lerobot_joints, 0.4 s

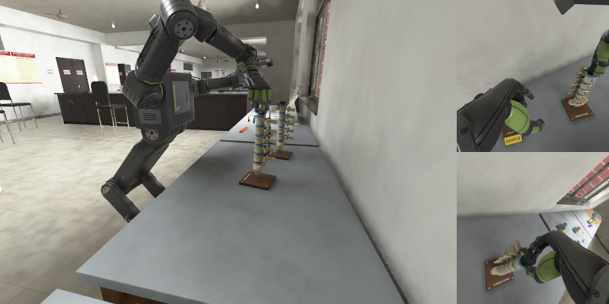R joints 134 20 -121 102 98 -92 123, 477 -139 291, 0 1 -100, 58 -81 -1, 21, tips 14 29 124, 24 67 125, 6 64 124, -10 43 56, -22 42 51. L joints 98 48 -77 121 75 -70 80, 455 73 291, -3 -41 -91, -100 7 0, 32, tips 15 -14 124, 15 -79 125, 7 -44 74, -10 -40 66, -22 -40 59. Torso joints 378. Base. Camera 565 -941 391, -24 92 -31, 97 25 -1
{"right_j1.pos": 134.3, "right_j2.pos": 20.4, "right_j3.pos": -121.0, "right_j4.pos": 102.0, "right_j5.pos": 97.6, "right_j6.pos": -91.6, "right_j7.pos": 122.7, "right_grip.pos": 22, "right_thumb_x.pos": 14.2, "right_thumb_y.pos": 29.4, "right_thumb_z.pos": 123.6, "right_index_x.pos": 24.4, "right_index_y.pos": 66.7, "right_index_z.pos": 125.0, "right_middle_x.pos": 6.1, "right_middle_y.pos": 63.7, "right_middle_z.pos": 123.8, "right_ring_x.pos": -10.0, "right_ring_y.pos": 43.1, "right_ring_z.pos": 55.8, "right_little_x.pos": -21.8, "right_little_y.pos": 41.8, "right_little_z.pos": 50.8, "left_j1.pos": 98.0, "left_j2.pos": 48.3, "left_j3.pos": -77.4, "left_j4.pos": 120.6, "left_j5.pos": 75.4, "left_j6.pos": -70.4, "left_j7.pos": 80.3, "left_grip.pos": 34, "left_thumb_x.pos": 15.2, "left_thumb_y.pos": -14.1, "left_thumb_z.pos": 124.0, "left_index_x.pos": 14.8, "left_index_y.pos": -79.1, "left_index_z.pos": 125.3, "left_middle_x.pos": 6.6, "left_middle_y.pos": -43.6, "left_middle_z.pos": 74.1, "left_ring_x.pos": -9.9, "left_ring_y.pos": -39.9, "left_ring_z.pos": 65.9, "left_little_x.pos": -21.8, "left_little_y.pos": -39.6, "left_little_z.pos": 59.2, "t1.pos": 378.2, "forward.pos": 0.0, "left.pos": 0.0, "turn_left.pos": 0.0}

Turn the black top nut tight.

{"right_j1.pos": 131.3, "right_j2.pos": 11.8, "right_j3.pos": -123.8, "right_j4.pos": 87.1, "right_j5.pos": 110.6, "right_j6.pos": -103.1, "right_j7.pos": 141.8, "right_grip.pos": 6, "right_thumb_x.pos": 20.1, "right_thumb_y.pos": 48.0, "right_thumb_z.pos": 117.5, "right_index_x.pos": 23.0, "right_index_y.pos": 57.4, "right_index_z.pos": 122.7, "right_middle_x.pos": 6.0, "right_middle_y.pos": 56.8, "right_middle_z.pos": 121.0, "right_ring_x.pos": -10.1, "right_ring_y.pos": 43.4, "right_ring_z.pos": 55.7, "right_little_x.pos": -21.4, "right_little_y.pos": 41.8, "right_little_z.pos": 50.8, "left_j1.pos": 98.0, "left_j2.pos": 48.3, "left_j3.pos": -77.3, "left_j4.pos": 120.5, "left_j5.pos": 75.5, "left_j6.pos": -70.4, "left_j7.pos": 80.2, "left_grip.pos": 34, "left_thumb_x.pos": 15.2, "left_thumb_y.pos": -13.8, "left_thumb_z.pos": 124.6, "left_index_x.pos": 14.8, "left_index_y.pos": -79.2, "left_index_z.pos": 125.3, "left_middle_x.pos": 6.7, "left_middle_y.pos": -43.6, "left_middle_z.pos": 74.3, "left_ring_x.pos": -9.9, "left_ring_y.pos": -40.3, "left_ring_z.pos": 65.6, "left_little_x.pos": -21.7, "left_little_y.pos": -39.6, "left_little_z.pos": 59.2, "t1.pos": 377.4, "forward.pos": 0.1, "left.pos": -0.1, "turn_left.pos": 0.0}
